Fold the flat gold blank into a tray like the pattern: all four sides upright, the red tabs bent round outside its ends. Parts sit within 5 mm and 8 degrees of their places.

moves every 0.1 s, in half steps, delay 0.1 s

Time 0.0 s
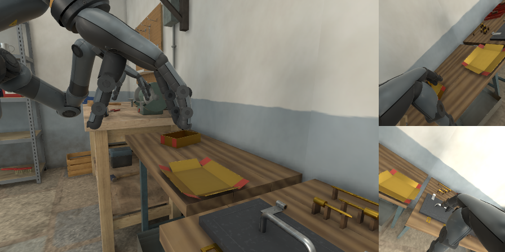C510 R483507322500600500597500526096t517487622i529606624m506607625r482607621e413513258 L445507446499600500403499474096t517513622i529394623m506393625r482393621e365518479

hold
B505500500
B517500500
B528500500
B530500500
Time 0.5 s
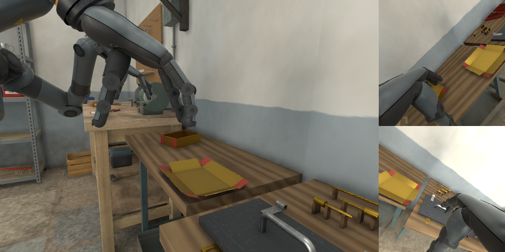C510 R486506323501600500597499526096t517487622i529606624m506607625r482607621e416513259 L448506446500600500403500474096t517513622i529394623m506393625r482393621e368518480

B519500500
hold
hold
hold
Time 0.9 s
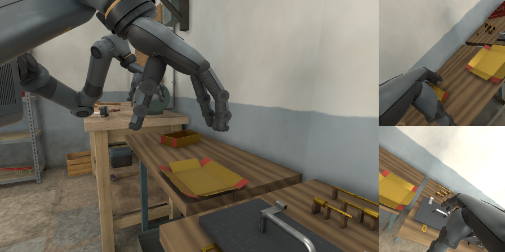C510 R496508325499600500596501526096t517487622i529606623m506607625r482607621e424513261 L457507449498600500403498474096t517513622i529394623m506393625r482393621e377518482

hold
hold
hold
hold
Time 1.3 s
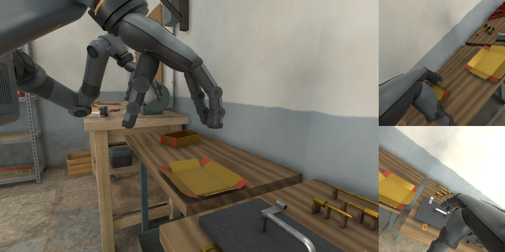C510 R495508325500600500597500526096t517487622i529606623m506607625r482607621e423513261 L456507449499600500403499474096t517513622i529394623m506393625r482393621e376518482

hold
hold
hold
Lt505497501i500497499m500499500
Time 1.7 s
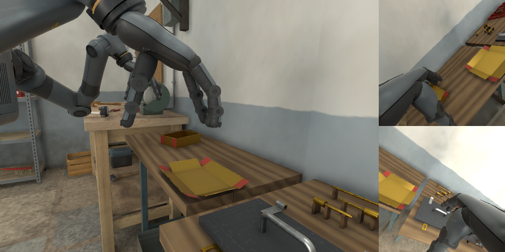C510 R494507325500600500597500526096t517487622i529606623m506607625r482607621e424513261 L455507448499600500403499474096t517513622i529394623m506393625r482393621e376518482

Lt528480503i501486493m500489498r500496499
Lt553446492i503471482m500471491r498483493
Lt552417471i504465473m500462483r497471484
Lt528419463i503474478m500466479r497469479
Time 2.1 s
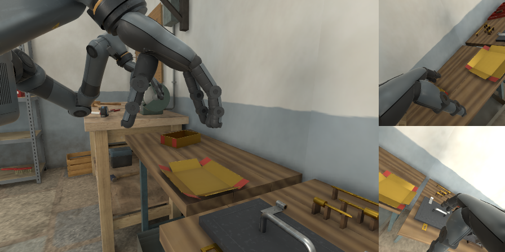C510 R494507325500600500597500526096t517487622i529606623m506607625r482607621e424513261 L455507448499600500403499474092t557483622i531376614m506374621r481383618e376518482

Lm500479482r498480484
Li501494492m500488487r498486485
Lt495491494m500494493
hold
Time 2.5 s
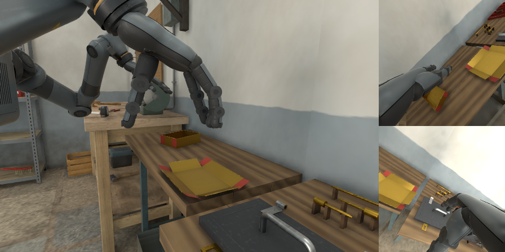C510 R494507325500600500597500526096t517487622i529606623m506607625r482607621e424513261 L455507448499600500403499474049t573416588i534356595m506345599r478355596e376518482

hold
R499508515499498502500t500506502i499494501m500494500r501494500 L503508499500508500500e489496506
R501518540500494504500t500511502i499489501m500488500r501488500 L507522499500520500500e472490513
R501526560499492506500t500511501i499489501m500488500r501488500 L512534499500528500500e465496512
